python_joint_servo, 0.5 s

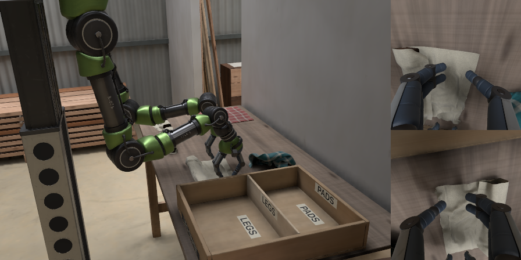R joints -15 2 102 -11 -74 -161, 505 -127 48, -13 0 -99, -99 8 13, 36, tips 0 -27 145, 12 26 147, -12 26 147. L joints -21 9 93 -10 -72 -162, 530 61 43, -15 1 -99, 99 -6 -15, 36, tips 0 27 146, 12 -26 146, -12 -26 146. Torso joints 709. Base. Camera 96 -1283 685, 23 91 -35, 96 -26 -4
right.servo_j([-0.256, 0.043, 1.787, -0.198, -1.291, -2.806])
right.gripper.move(0.036)
right.move_thumb(0.000, -0.027, 0.145)
right.move_index(0.012, 0.026, 0.147)
right.move_middle(-0.012, 0.026, 0.147)
left.servo_j([-0.367, 0.162, 1.629, -0.166, -1.263, -2.833])
left.gripper.move(0.036)
left.move_thumb(0.000, 0.027, 0.146)
left.move_index(0.012, -0.026, 0.146)
left.move_middle(-0.012, -0.026, 0.146)
torso.move(0.709)
base.move(0.000, 0.000, 0.000)

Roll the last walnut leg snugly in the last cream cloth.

right.servo_j([-0.275, -0.024, 1.787, -0.272, -1.110, -2.737])
right.move_middle(-0.012, 0.026, 0.146)
left.servo_j([-0.377, 0.100, 1.631, -0.219, -1.077, -2.805])
